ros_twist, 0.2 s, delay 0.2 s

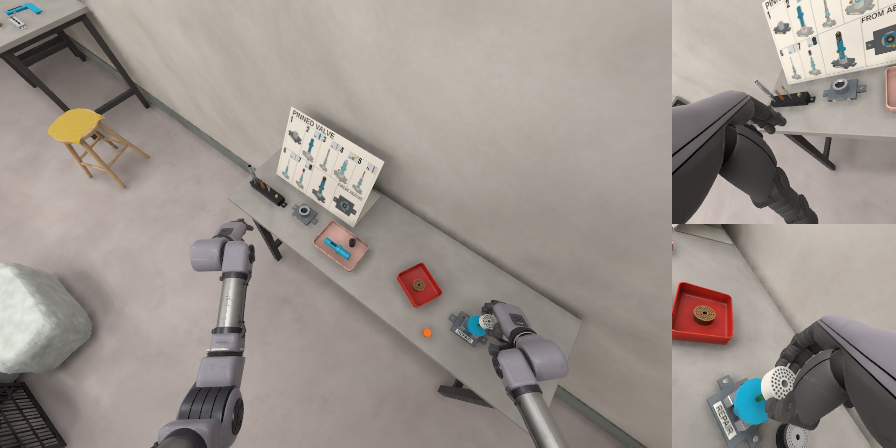R 331 -448 155, 0 0 -100, 98 -17 0, 34, tips 15 23 124, 23 71 125, 5 72 125, -12 43 55, -28 40 51. L 571 262 217, 0 0 -100, -100 0 0, 96, tips 15 12 123, 26 -105 124, 5 -106 125, -16 -106 122, -40 -102 103. Base. Camera 223 -2 1034, 45 -2 -89, -4 -100 0

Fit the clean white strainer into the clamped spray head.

right_twist: {linear: {x: -0.003, y: -0.003, z: -0.030}, angular: {x: 0.00, y: 0.00, z: 0.00}}
right_gripper: {position: 0.019}
right_thumb: {thumb_x: 0.000, thumb_y: 0.000, thumb_z: 0.000}
right_index: {index_x: 0.000, index_y: 0.000, index_z: 0.000}
right_middle: {middle_x: 0.000, middle_y: 0.000, middle_z: 0.000}
right_ring: {ring_x: 0.000, ring_y: 0.000, ring_z: 0.000}
right_little: {little_x: 0.000, little_y: 0.000, little_z: 0.000}
left_twist: {linear: {x: 0.000, y: 0.000, z: 0.000}, angular: {x: 0.00, y: 0.00, z: 0.00}}
left_gripper: {position: 0.096}
left_thumb: {thumb_x: 0.000, thumb_y: 0.000, thumb_z: 0.000}
left_index: {index_x: 0.000, index_y: 0.000, index_z: 0.000}
left_middle: {middle_x: 0.000, middle_y: 0.000, middle_z: 0.000}
left_ring: {ring_x: 0.000, ring_y: 0.000, ring_z: 0.000}
left_little: {little_x: 0.000, little_y: 0.000, little_z: 0.000}
cmd_vel: {linear: {x: 0.000, y: 0.000}, angular: {z: 0.00}}
